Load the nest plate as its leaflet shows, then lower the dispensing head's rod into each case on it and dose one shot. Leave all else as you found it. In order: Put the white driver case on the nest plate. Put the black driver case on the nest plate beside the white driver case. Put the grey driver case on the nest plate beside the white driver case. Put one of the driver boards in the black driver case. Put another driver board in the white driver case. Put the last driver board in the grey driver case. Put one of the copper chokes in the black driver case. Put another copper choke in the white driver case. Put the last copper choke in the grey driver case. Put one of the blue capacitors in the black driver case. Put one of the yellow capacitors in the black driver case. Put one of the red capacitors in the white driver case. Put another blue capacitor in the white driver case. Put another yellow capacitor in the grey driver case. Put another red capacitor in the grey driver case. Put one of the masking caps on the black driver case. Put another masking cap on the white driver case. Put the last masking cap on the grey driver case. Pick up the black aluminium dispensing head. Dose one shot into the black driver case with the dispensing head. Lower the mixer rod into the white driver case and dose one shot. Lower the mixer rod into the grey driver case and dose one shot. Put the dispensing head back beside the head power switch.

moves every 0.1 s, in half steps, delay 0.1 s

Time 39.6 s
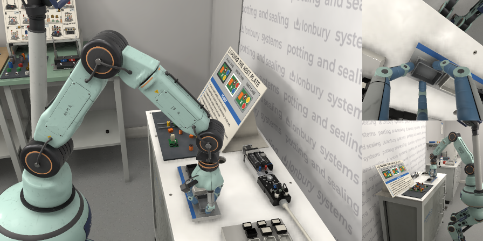C532 R521697457499600500481500598047t500470646i529516646m472516647e455581469

Ri503502500m496502500
Rm499500500
R500492500t500499500
R500474500
R497458508
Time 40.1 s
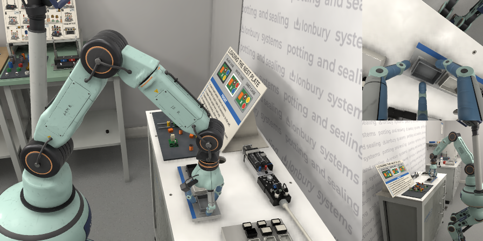C532 R521696457499600500481500598060t500463646i533519647m467519647e455580469

R494448524
R487452549500504500500
R480470571500512500500
R477486586500518500500
R475492593500520500500
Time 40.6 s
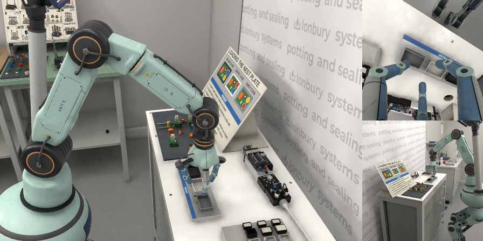C532 R517685469499600499487501599060t500462646i533519647m467519647e446575473

R471496598502520501500
R472500601502518501500
R472502601502518501500
R473500600503518499500
R470500600501518498500
